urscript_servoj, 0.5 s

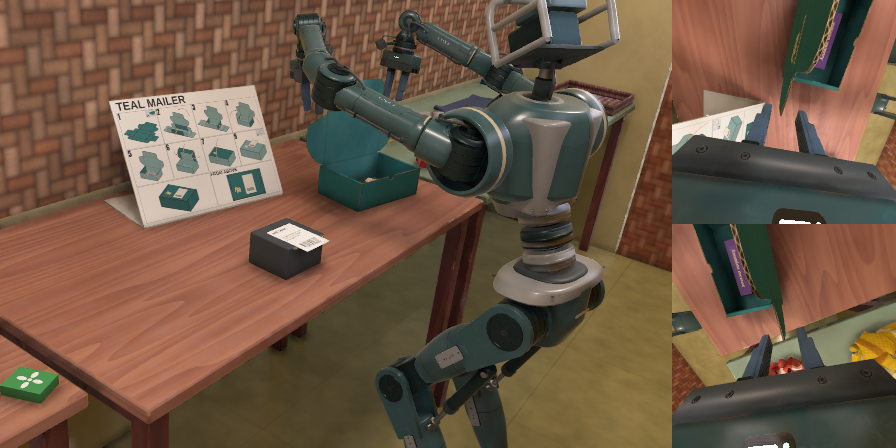R joints 98 25 -73 55 -85 107 -57, 581 -176 245, -3 18 -98, 100 2 -3, 35. L joints 104 21 -87 54 -74 102 -53, 576 145 244, -6 -15 -99, -100 -1 6, 34. Torso joints 323. Base. Camera -705 1387 723, 62 -67 -41, -70 -71 10
servoj([1.7159, 0.4278, -1.2823, 0.9673, -1.4879, 1.8614, -0.9864]) # right
rq_move(173) # right
servoj([1.8237, 0.3712, -1.5240, 0.9435, -1.2939, 1.7786, -0.9317]) # left
rq_move(176) # left
set_torso([0.323])
set_base([0.000, 0.000, 0.0000])

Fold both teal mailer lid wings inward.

servoj([1.6190, 0.5050, -1.2883, 1.1277, -1.5101, 1.7587, -0.9258]) # right
rq_move(199) # right
servoj([1.7492, 0.4181, -1.5404, 1.0922, -1.3365, 1.6629, -0.8611]) # left
rq_move(197) # left
set_base([0.000, 0.000, 0.0001])
